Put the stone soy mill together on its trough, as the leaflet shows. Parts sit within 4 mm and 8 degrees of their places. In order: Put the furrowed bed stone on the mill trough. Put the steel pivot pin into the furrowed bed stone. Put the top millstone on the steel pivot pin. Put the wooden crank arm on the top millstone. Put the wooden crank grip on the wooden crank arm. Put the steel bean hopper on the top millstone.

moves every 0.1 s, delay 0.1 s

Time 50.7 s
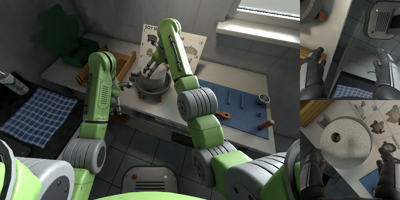C558 R515634386488598518582499557126t519423645i518577645m482578645r482424645e538591301 L459646342500600500502500400126t518574647i518426647m482426647r482574647e454607268

R551512474500491501500t500507500i500488500m500489500r500512500
R550514474500490501500t500505500i500488500m500489500r500512500
R550515474500490501500t500505500i500489500m500489500r500511500
R550515474500490501500t500509500i500488500m500488500r500512500
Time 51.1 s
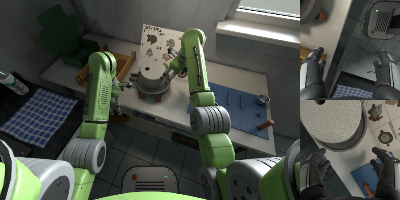C558 R535639376484597518575500566112t519432647i518561647m482562647r482438647e548599290 L458647342500600500502500400126t518574647i518426647m482426647r482574647e453607268

R550515474501490501500t500509500i500488500m500488500r500512500
R550515474501490501500t500509500i500488500m500489500r500511500e518514483
R549515474500490501500t500509500i500488500m500488500r500512500e517513485 Le500501501
R549514474500490501500t500509500i500488500m500488500r500512500e516509488
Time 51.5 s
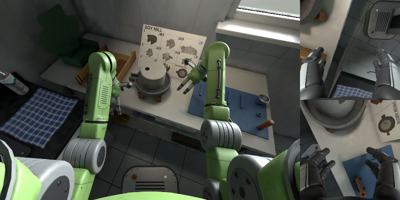C558 R553644367481597517566500575091t519442647i518549647m482550647r482450647e556605281 L459647342500600500502500400126t518574647i518426647m482426647r482574647e453607268

R549514474500490501500t500509500i500488500m500488500r500512500e516508489 Le500499501
R549515474501491501500t500510500i500488500m500488500r500512500
R548515475501491501500t500510500i500495500m500495500r500505500
R548515475501490501500t500509500i500495500m500495500r500505500
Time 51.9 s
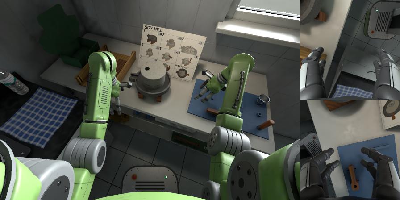C558 R575651355476596515553500585063t519454647i518533647m482534647r482466647e562609276 L458646342500600500502500400126t518574647i518426647m482426647r482574647e453607268

R547515475500490500500t500511500i500497500m500496500r500504500
R544516476500492500500i500499500m500499500r500501500
R539518479500494500500t500509498i500485497m500485497r500515497
R530520483500496500500t500502500i500499500m500499500r500501500
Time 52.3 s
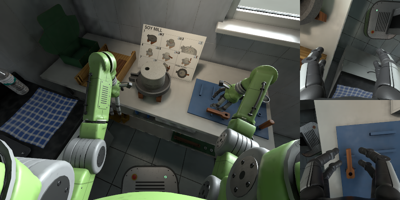C558 R595658345472595512541500591046t519467647i518529647m482529647r482471647e569611274 L458646342500600500502500400126t518574647i518426647m482426647r482574647e453607268

R521520488t500505499i500494499m500494499r500506499
R510517493500499499500t500501500i500506501m500505501r500495501
R504512497
hold
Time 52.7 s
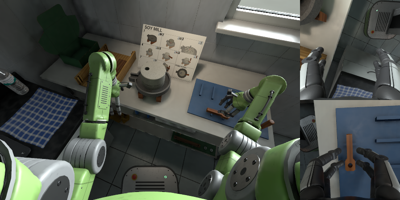C558 R605666340471595511537500593035t519472646i518524646m482524646r482476646e573614274 L458646342500600500502500400126t518574647i518426647m482426647r482574647e453607268

R499501499r500498500
Rm500501500
hold
hold
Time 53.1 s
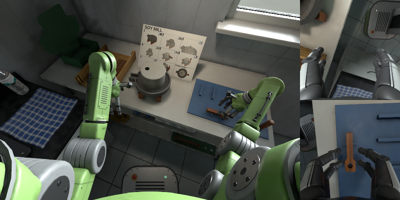C558 R605668340472595511537500593040t519472646i518528646m482527647r482472646e573615274 L458646342500600500502500400126t518574647i518426647m482426647r482574647e453607268

hold
R499499500
R498499500
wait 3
R498507500t500504500i500496500m500496500r500504500
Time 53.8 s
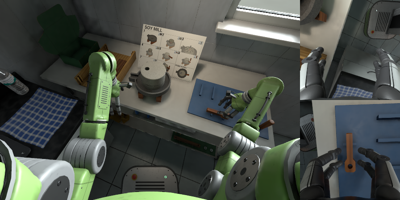C558 R604668340472595511537500593040t519472646i518528647m482528647r482472646e573615274 L458646342500600500502500400126t518574647i518426647m482426647r482574647e453607268

R496516500
R495521500501500500500t500500501i500499500m500498500r500501500
R495520500t500504499i500492498m500492498r500508498
R496515500t500501500i500499500m500499500r500501500
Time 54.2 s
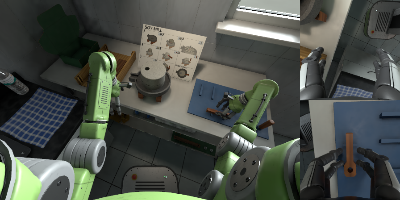C558 R603673340471595511537500593034t519475646i518525646m482525646r482475646e573617273 L458646342500600500502500400126t518574647i518426647m482426647r482574647e453607268

R498510500t500505499i500494499m500494499r500506499e500508500 Le500499501
Rt500500501i500503501m500503501r500497501e500505501
R499501499
hold
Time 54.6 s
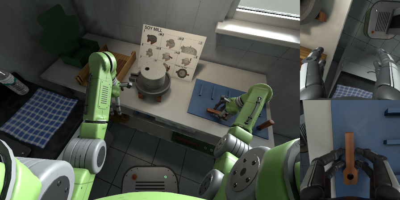C558 R602679341471595512537500593027t519478646i518521646m482520646r482479646e572621273 L458647342500600500502500400126t518574647i518426647m482426647r482574647e453607268

Rt500503500i500498500m500498500r500502500
Rt500505500i500495500m500495500r500504500
Rt500505500
Rt500505500i500495500m500496500r500504500
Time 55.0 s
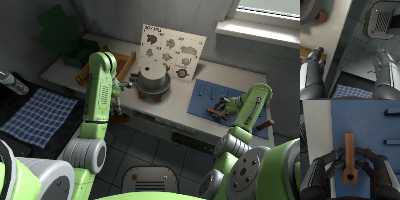C558 R602679341472595512537499593026t519479647i518522646m482521646r482478646e572621273 L458647342500600500502500400126t518574647i518426647m482426647r482574647e453607268

Rt500505500i500495500m500495500r500504500
Rt500505500i500495500r500504500
Rt500501500i500501500m500495500r500504500
Rt500502499i500498499m500498499r500501500
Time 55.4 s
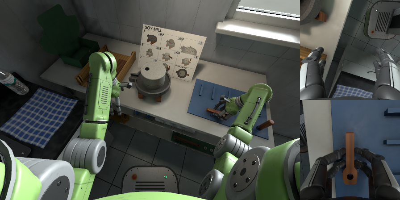C558 R602679341472595512537499593017t519484647i518517647m482517647r482482646e572621273 L458647342500600500502500400126t518574647i518426647m482426647r482574647e453607268

Rt500508497i500489496m500490496r500509497
Rt500514494i500480492m500482492r500518493
Rt500517492i500476489m500477489r500523489
Rm500478490r500522490
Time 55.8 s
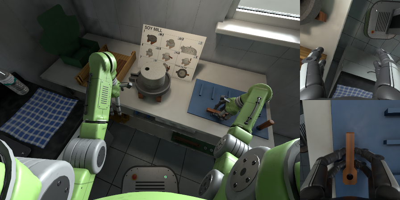C558 R602679341472595512537500593014t519485647i518516646m482515646r482484646e572621273 L458647342500600500502500400126t518574647i518426647m482426647r482574647e453607268

hold
Rt500516493
hold
R499497499
R499489500
R496479502
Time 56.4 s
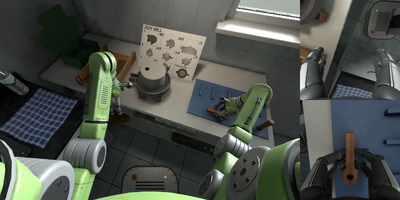C558 R602679341472595512537499593014t519486646i518516646m482515646r482485646e572621273 L458647342500600500502500400126t518574647i518426647m482426647r482574647e453607268

R485470510500498501500
R474466518500497501500
R465467526500496500500
R460471529500496500500
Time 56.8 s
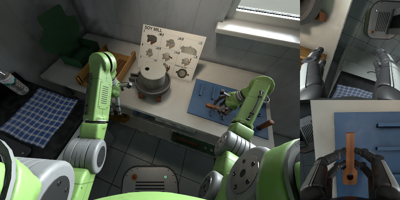C558 R597668345471595512535499594014t519486646i518516646m482515646r482485646e571616275 L458647342500600500502500400126t518574647i518426647m482426647r482574647e453607268

R457476532500496500500
R456479532500495500500e491489522
R455481533500495501500e490489524
R455481533500495501500e490488526
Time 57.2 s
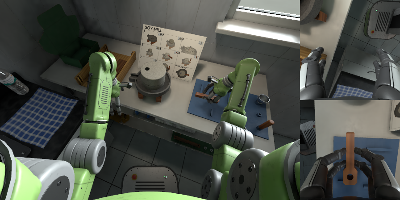C558 R580658358471595509529500596014t519486646i518516646m482515646r482485646e567610282 L458647342500600500502500400126t518574647i518426647m482426647r482574647e453607268

R455481533501496501500
R455481532501496500500
R457483530501496500500
R459485527501496500500
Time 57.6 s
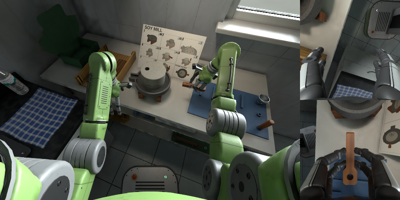C558 R561650372470595507523500597014t519486646i518516646m482515646r482485646e562604293 L458646342500600500502500400126t518574647i518426647m482426647r482574647e453607268

R464489521
R470493516501499500500
R479496509
R486498504
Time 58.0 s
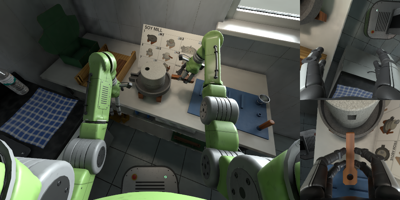C558 R546646381470595506519500598014t519486646i518516646m482515646r482485646e557599302 L459647342500600500502500400126t518574647i518426647m482426647r482574647e453607268

R493499501
hold
hold
hold
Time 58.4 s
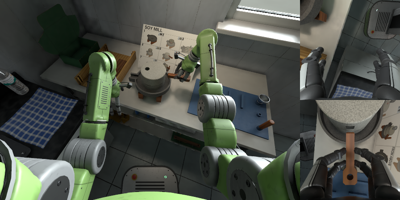C558 R542646383470595506519499598014t519486646i518516646m482515646r482485646e555598303 L459646342500600500502500400126t518574647i518426647m482426647r482574647e453607268

hold
hold
R501499498
hold
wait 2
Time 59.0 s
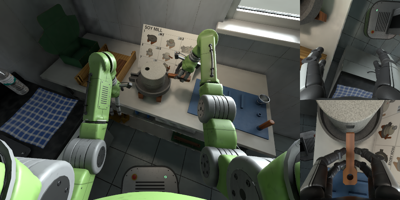C558 R543646383470595507519499598014t519486646i518516646m482515646r482485646e555599303 L458646342500600500502500400126t518574647i518426647m482426647r482574647e453607268

R494500500500499500500
R488500502
R485500502
R485499502
R486499501
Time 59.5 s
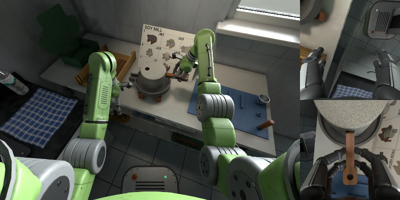C558 R539646384470595506518499598014t519486646i518516646m482515646r482485646e553598303 L458646342500600500502500400126t518574647i518426647m482426647r482574647e453607268

R487499502
R487499502
R487499502
R488499501
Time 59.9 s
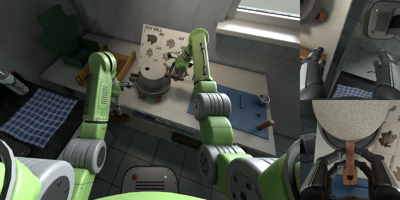C558 R533646385470595506518499598014t519486646i518516646m482515646r482485646e551598304 L459646342500600500502500400126t518574647i518426647m482426647r482574647e453607268

R490499501
R494499500
hold
R498499499500500501500
